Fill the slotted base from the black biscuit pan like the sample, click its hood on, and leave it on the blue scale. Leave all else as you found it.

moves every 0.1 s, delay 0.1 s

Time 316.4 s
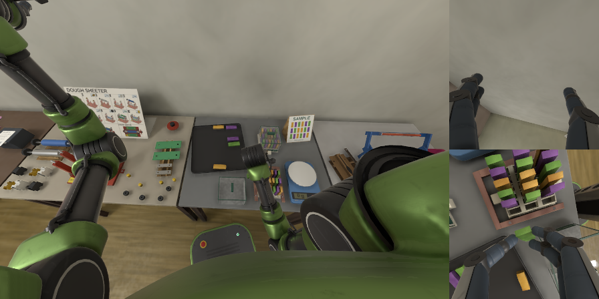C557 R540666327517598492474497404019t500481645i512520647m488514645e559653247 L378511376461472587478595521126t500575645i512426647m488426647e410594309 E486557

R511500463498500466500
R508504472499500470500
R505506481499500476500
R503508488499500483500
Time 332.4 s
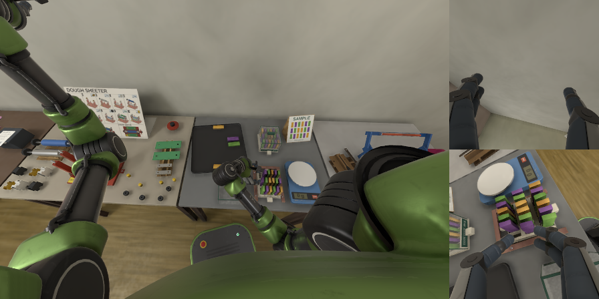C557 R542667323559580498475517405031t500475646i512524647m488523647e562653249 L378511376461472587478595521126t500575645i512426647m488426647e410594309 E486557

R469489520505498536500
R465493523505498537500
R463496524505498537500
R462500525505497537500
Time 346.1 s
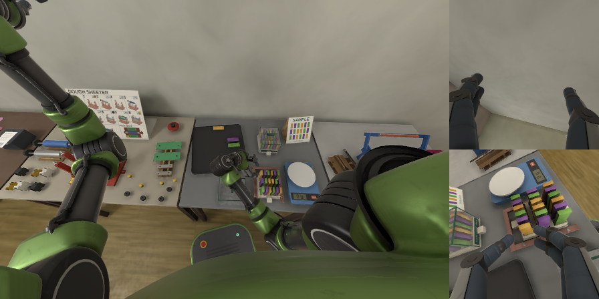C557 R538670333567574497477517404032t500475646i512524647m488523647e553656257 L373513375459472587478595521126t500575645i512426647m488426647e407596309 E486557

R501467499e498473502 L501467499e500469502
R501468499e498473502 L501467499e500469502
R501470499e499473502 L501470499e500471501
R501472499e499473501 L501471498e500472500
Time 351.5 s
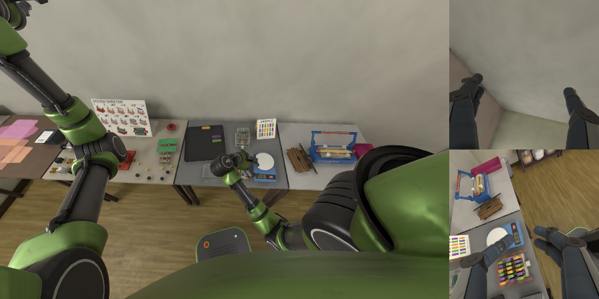C557 R540671332567574495474517405032t500475646i512524647m488523647e553657256 L376514377461471588478595521126t500575645i512426647m488426647e407598311 E486557

hold
hold
R498502499t500502500i500498500m500499500
R493505502
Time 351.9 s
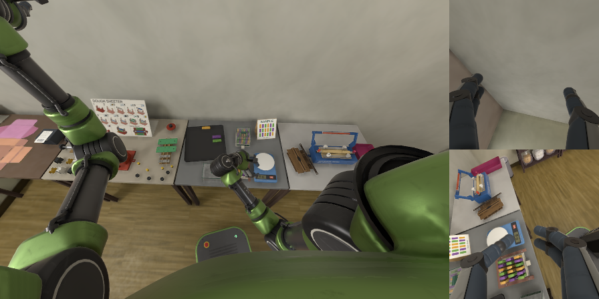C557 R540671331567574495474517405032t500475646i512524647m488523647e554657254 L376514377461472588478595521126t500575645i512426647m488426647e408598310 E486557

R484511507501502501500
R476517511502506503500
R467523516505513506500
R461529518508519510500
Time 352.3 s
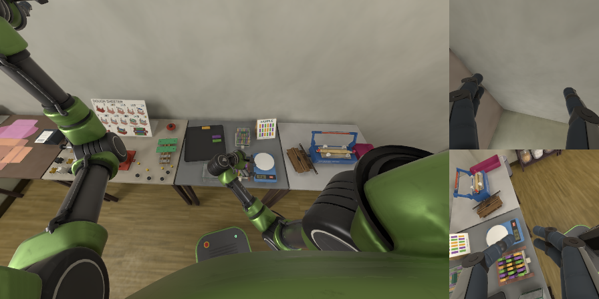C557 R535674333566575494472518406029t500477646i512522647m488522647e550658258 L376514377461472588478595521126t500575645i512426647m488426647e408598311 E486557

R454534521511525513500
R450538523513528515500 L501499498
R446540525513530515500
R444543526513531515500
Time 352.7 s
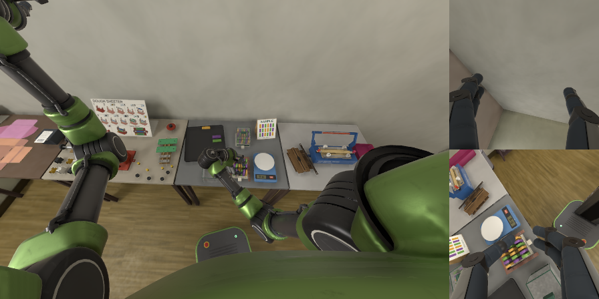C557 R521686340554583487447522418028t500477646i512522647m488522647e540656269 L376514377461472588478595521126t500575645i512426647m488426647e408598310 E486557

R444544526513531516500
R445545526514531516500
R447544524514531516500
R451542522514531516500
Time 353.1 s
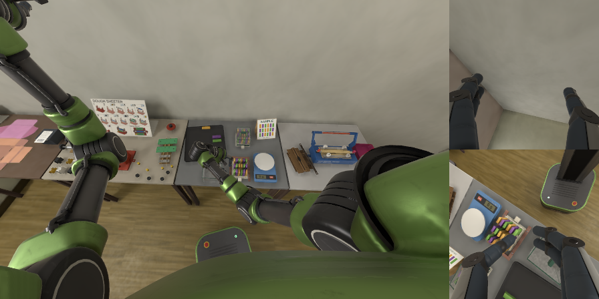C557 R501701349534593485419521445028t500477646i512522647m488522647e527650283 L376514377461472588478595521126t500575645i512426647m488426647e408598310 E486557

R458539518513530516500
R465535515513529515500
R474529511511525513500
R482524508510521511500
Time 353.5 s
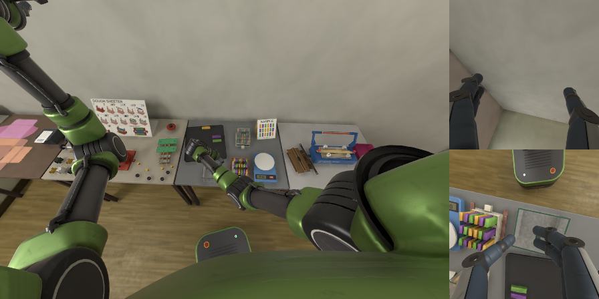C557 R486715355513599491403511479028t500477646i512522647m488522647e518643294 L376514377461472588478595521126t500575645i512426647m488426647e408598310 E486557

R489518504507516509500
R494513502505511506500
R498508501503506504500
R500504500
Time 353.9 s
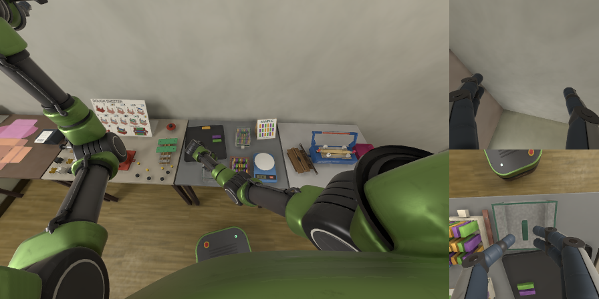C557 R480722358502600499400502500028t500477646i512522647m488522647e516641296 L376514377461472588478595521126t500575645i512426647m488426647e408598310 E486557

hold
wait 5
R502498499
hold
hold
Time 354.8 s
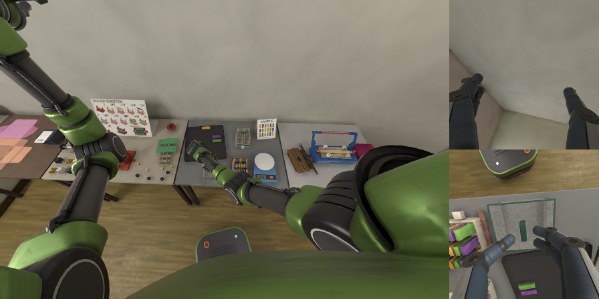C557 R479723358500600500400500502028t500477646i512522647m488522647e517641296 L376514377461472588478595521126t500575645i512426647m488426647e408598310 E486557

hold
R502502499500501500500t500504500i500496500m500496500
R502504499t500505499i500496499m500496499
R502509499t500503500m500497500
R502512498t500505498i500495499m500496499
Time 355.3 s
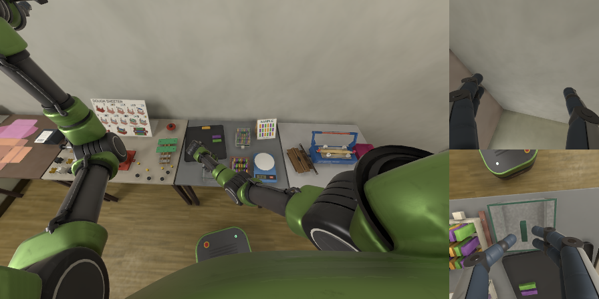C557 R480724358500600500400500503023t500480646i512520647m488520647e517641297 L376514377461472588478595521126t500575645i512426647m488426647e408598310 E486557

R502513498t500501500i500499500m500499500
R502512499t500499500
R501509499
R501506499
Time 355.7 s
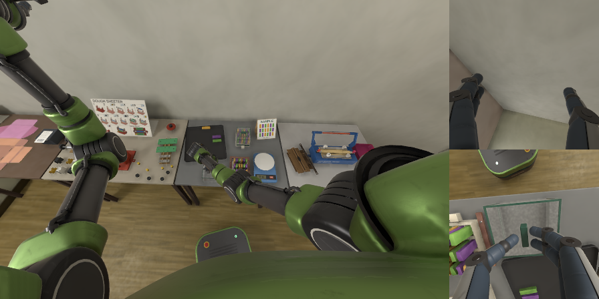C557 R480728358500600500400500503018t500482645i512517646m488517646e515640298 L376514377461472588478595521126t500575645i512426647m488426647e408598310 E486557

hold
hold
hold
Rt500504500i500496500m500497500
Rm500496500
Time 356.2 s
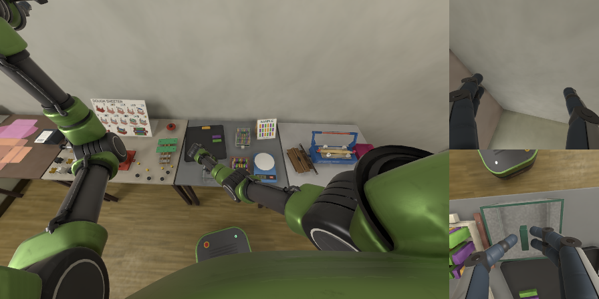C557 R480730358500600500400500503020t500481645i512518646m488518646e515639299 L376514377461472588478595521126t500575645i512426647m488426647e408598310 E486557

Rt500504500i500496500m500496500
Rt500504500i500496500m500496500
Rt500504500i500496500m500496500
Rt500502500i500495500m500495500
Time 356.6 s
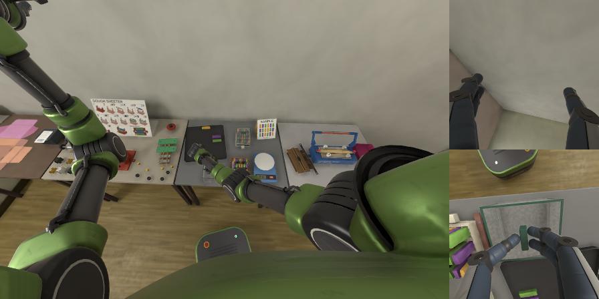C557 R480730358500600500400500503010t500486645i512513647m488513646e515639299 L376514377461472588478595521126t500575645i512426647m488426647e408598310 E486557

Rt500502499i500498499m500498499
Rt500509496i500494497m500494497
Rt500515493i500490495m500491495
Rt500516492i500489495m500489495
Rt500515494
Rt500514494
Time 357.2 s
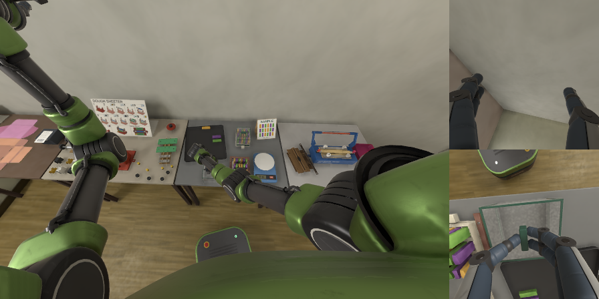C557 R480730358500600500400500503007t500488644i512511646m488512646e515639299 L376514377461472588478595521126t500575645i512426647m488426647e408598310 E486557

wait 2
R502495499500500501500
R502490500500498501500
R504482500499495503500
R506474500499491504500
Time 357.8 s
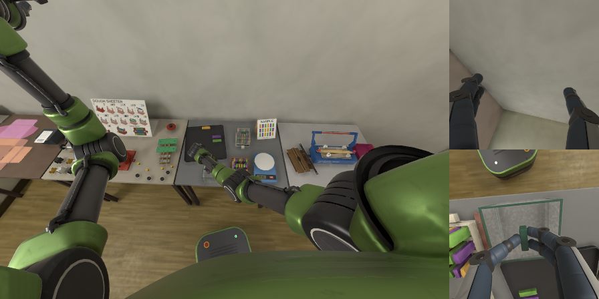C557 R480728358499600500400499502007t500488644i512511646m488512646e516641297 L376514377461472588478595521126t500575645i512426647m488426647e408598310 E486557

R509469501498487506500
R513467501497483507500
R518467503497480508500
R522467504497478509500
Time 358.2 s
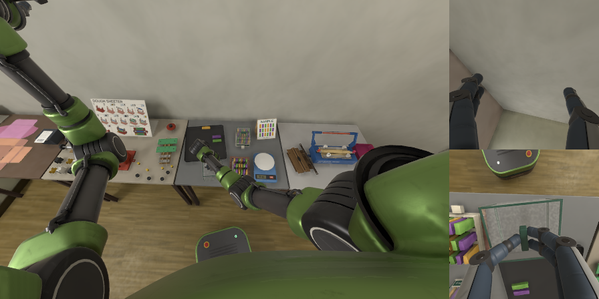C557 R482720359494600497401494490007t500488644i512511646m488512646e522645292 L376514377461472588478595521126t500575645i512426647m488426647e408598310 E486557

R526469505497477509500
R528471506496477509500
R531475506496477509500
R533477507496477509500
